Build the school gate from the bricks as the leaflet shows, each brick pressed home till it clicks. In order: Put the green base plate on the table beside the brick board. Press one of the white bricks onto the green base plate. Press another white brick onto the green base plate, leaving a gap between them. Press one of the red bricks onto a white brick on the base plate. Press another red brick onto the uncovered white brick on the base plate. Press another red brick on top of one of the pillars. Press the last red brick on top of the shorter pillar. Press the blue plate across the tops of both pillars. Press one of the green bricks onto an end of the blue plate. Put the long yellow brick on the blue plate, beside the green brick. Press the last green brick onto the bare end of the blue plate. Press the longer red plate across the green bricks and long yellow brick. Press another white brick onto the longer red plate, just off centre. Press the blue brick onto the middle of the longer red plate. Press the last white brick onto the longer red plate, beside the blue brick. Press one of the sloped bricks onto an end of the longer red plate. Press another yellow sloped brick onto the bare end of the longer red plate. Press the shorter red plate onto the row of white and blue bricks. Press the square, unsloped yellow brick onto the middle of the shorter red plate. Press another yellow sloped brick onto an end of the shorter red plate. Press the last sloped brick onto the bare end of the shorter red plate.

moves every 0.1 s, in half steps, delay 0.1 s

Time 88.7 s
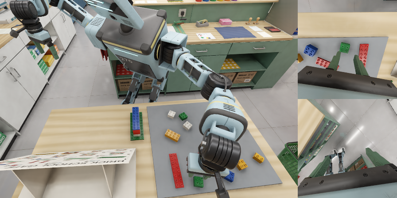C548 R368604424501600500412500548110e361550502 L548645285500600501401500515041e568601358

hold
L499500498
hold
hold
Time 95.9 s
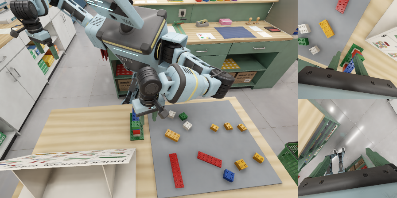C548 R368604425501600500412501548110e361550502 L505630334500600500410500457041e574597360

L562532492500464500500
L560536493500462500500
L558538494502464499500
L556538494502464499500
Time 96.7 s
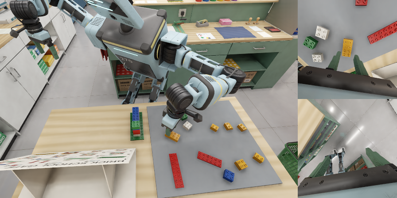C548 R368604425501600500412501548110e361550502 L528645332500600500444500417041e592603373

L510506498500488500500
L502502499
hold
hold
L499508498
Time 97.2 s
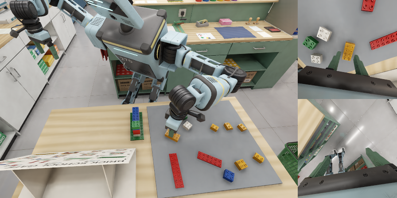C548 R368604425501600500412501548110e361550502 L529645332500600500449500414041e592603374

L497518497
L497526497
L499530498
L500528500
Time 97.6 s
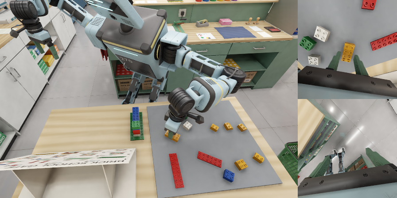C548 R368604425501600500412501548110e361550502 L529650332500600500449500414041e592604374

L500522500
L500516500
L500508500
L500504500
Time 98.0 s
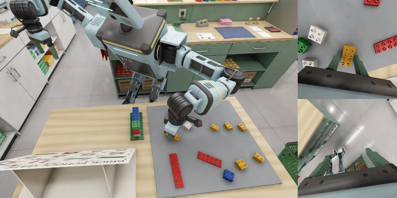C548 R368604425501600500412501548110e361550502 L529654332500600500449500414041e593605374

hold
L500500500500500500460
hold
hold
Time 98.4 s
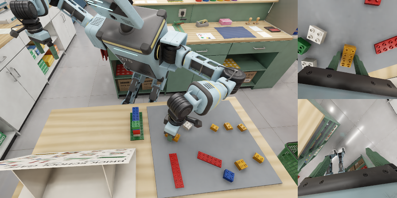C548 R368604425501600500412501548110e361550502 L529654332500600500449500414032e593605374

hold
L500494500
L500484500
L500466500500502500500e499486498
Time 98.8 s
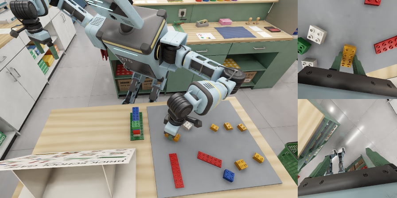C548 R368604425501600500412501548110e361550502 L529653332500600500449500414031e593605374

L500444500500506500500
L493434505499514498500
L480434510499526498500
L461440516500534500500
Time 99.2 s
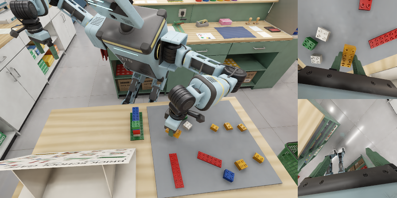C548 R368604425501600500412500548110e361550502 L528642332500600500442500418031e590601372

L446454522502536499500
L437464526500536500500
Re502500499 L436470528500536500500e456480471
L434476529500538500500e454480471
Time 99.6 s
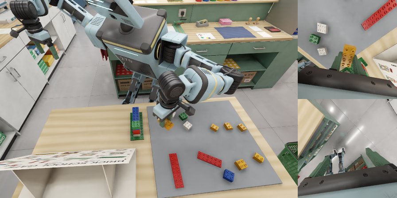C548 R368605425501600500412500548110e362550502 L516632337500600500422500437031e582598365

L430484529500538500500e449484471
L430492529500536500500
L430498529500536500500
L431504528500538500500
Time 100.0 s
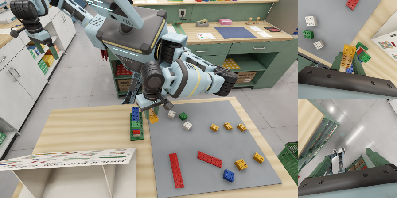C548 R368604425501600500412500548110e362550502 L501629343500600500408500461031e570595359

L435508526500536500500
L446510522500532500500
L465508514500526500500
L481504508500516500500
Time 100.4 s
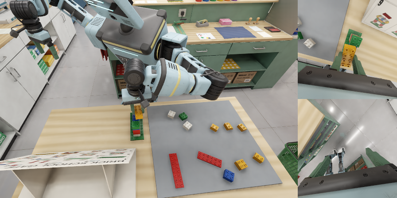C548 R368604425501600500412500548110e362550502 L488630348501600500401501486031e560595355

hold
hold
hold
L500502500
hold
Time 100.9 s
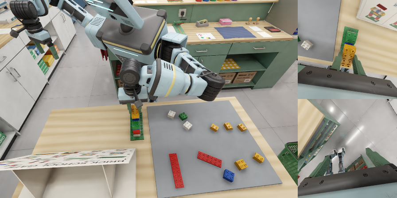C548 R368604425501600500412500548110e362550502 L486631348501600500400501491031e560596355

L502502499
hold
hold
hold
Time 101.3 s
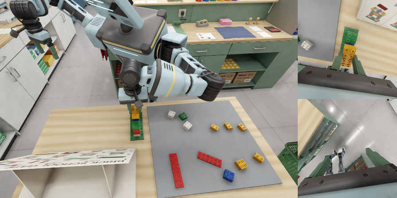C548 R368604425501600500412501548110e362550502 L486631348501600500400501491031e560596355

L500512500
L500524500
L499526498
L499522498
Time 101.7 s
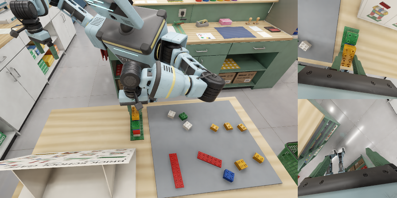C548 R368604425501600500412501548110e362550502 L486635348501600500400501491031e560597355

L499516498
L499508498
L499504498
L500504500
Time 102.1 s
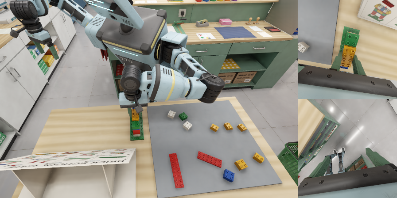C548 R368604425501600500412501548110e362550502 L486637348501600500400501491031e560599355

L500506500
L502508499
L502510499
L500514500
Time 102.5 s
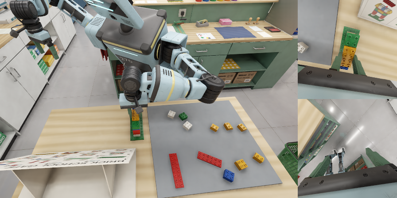C548 R368604425501600500412501548110e362550502 L486638348500600499400500491031e561599355

L500520500
L500524500
L502526499
L502528499e507504501
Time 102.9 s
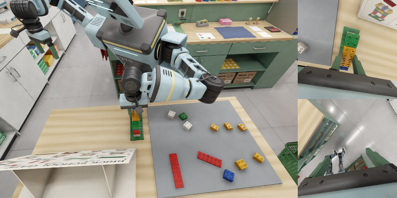C548 R368604425501600500412501548110e362550502 L486639348500600499400500491031e561599355

L500530500
L500530500502500499500
hold
hold
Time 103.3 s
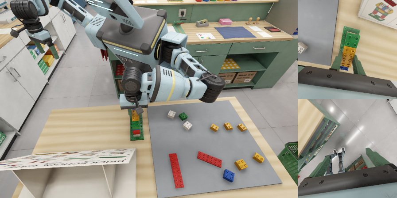C548 R368604425501600500412501548110e362550502 L486639348500600500400500490031e561599355

L502516499
L502506499500500500510
L500502500
hold
L500500500
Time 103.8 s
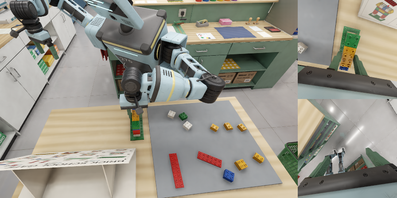C548 R368605424501600500412501548110e362550502 L486639348500600500400500490041e561599355

L500496500
L500484500
L503470501
L519452503500498500500
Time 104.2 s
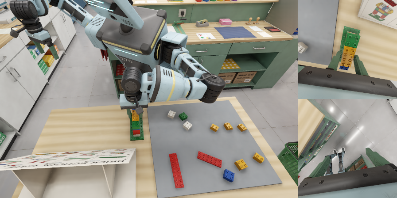C548 R368604424501600500412500548110e362550502 L486637348500600500400500490041e561598355

L540444508499494498500
L567470512500488500500
L590504515500482500500
L599526516502480499500
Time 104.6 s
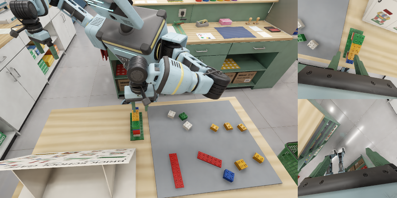C548 R368605425501600500412501548110e362550502 L497629350500600500401500484041e573597360

L597530517502482499500
L597534517500482500500
L596536517500482500500
L596536517500480500500
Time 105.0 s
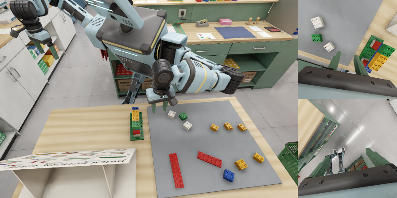C548 R368604425501600500412501548110e362550502 L519636354500600500405500470041e593601374

L595536515500480500500
L590534515500482500500
L581530514502482499500
L559520508500484500500
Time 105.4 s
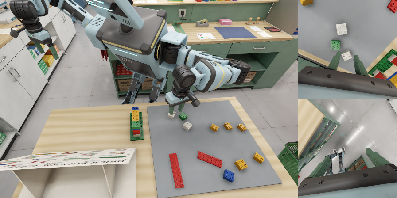C548 R368604425501600500412501548110e362550502 L539643358500600500410500457041e608603393

L536514505500490500500
L516506502
L504502500500498500500
hold
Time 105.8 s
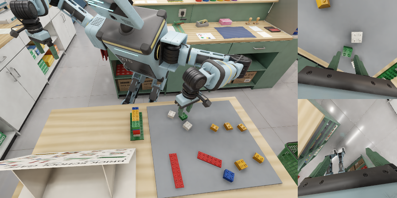C548 R368604425501600500412501548110e362550502 L546646359500600500413500451041e610603399

hold
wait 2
L500498500
hold
hold
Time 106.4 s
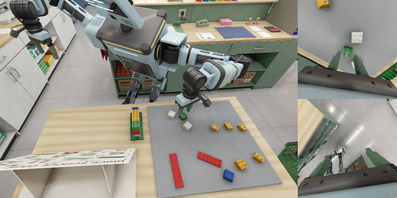C548 R368604425501600500412501548110e362550502 L546645359500600500413500451041e610603399

hold
L500508500
L501518502
L501526502e502510499
L500528500e498508501
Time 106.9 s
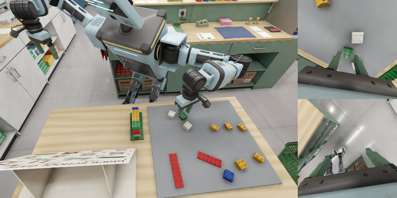C548 R368604425501600500412501548110e362550502 L546649359500600500413500451041e611604400

L499526498
L500524500
L500516500
L500508500
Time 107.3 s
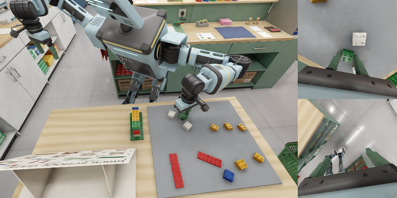C548 R368604425501600500412501548110e362550502 L546654359500600500413500451041e611604400

hold
hold
L500500500500500500460
hold
hold
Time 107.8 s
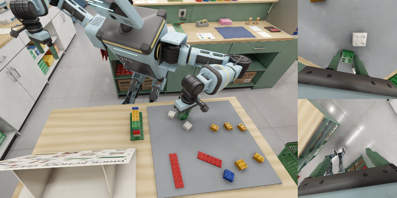C548 R368604425501600500412501548110e362550502 L546654359500600500413499451031e611604400

hold
L500498500
L500486500
L498466501
